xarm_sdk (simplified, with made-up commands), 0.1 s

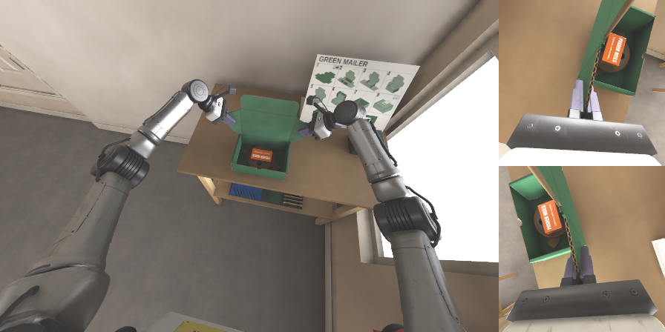R 682 -112 164, 10 63 -77, 99 -15 1, 2. L 680 186 163, 10 -62 -78, -99 -15 -1, 2. Base. Head 12 63. Camera 223 13 690, 45 9 -89, 20 -98 0
right.set_servo_cartesian([681.9, -112.2, 163.5, 179.6, -39.3, 81.6])
right.set_gripper_position(23)
left.set_servo_cartesian([680.4, 186.2, 162.6, -179.6, -39.0, -81.4])
left.set_gripper_position(22)
base.move(0.0, 0.0, 0.0)
head.move(11.5, 62.9)

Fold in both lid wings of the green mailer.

right.set_servo_cartesian([668.1, -109.0, 162.4, 178.5, -39.8, 67.4])
right.set_gripper_position(1)
left.set_servo_cartesian([665.6, 183.0, 162.5, -179.0, -39.6, -66.3])
left.set_gripper_position(0)
base.move(-0.2, 0.0, 0.0)
head.move(11.6, 62.9)
